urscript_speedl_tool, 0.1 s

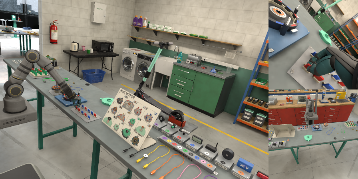R -380 740 1427, 0 100 0, 69 0 72, 0, tips 13 32 104, 20 44 105, 5 45 105. Base. Camera 773, 5 34 94, 99 -15 0

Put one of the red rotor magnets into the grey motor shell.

speedl(in_tool([0.000, 0.000, 0.000, 0.00, 0.00, 0.00]), a=5)
rq_move(255)
set_thumb([0.000, 0.000, 0.000])
set_index([0.000, 0.000, 0.000])
set_middle([0.000, 0.000, 0.000])
set_base([0.000, 0.000, 0.00])
